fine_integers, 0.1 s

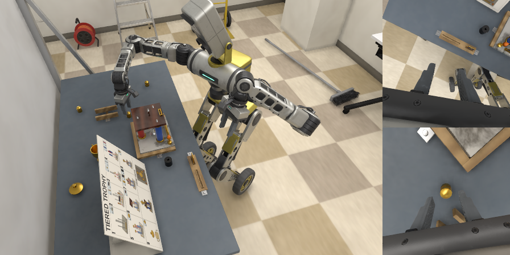R 399 -326 59, 0 0 -100, 87 50 0, 47. L 333 287 293, 28 -9 -95, -29 -96 0, 42. Base. Camera 943 733 1106, -47 -49 -73, -69 72 -4
39895,-32648,5855,15686,27179,-17,4655,33348,28745,29305,30296,-4555,4615,4197,0,0,0

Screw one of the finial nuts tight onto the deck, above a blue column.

39894,-32647,4955,15698,27164,-17,4655,33368,28719,29302,30297,-4558,4615,4197,0,2,-1
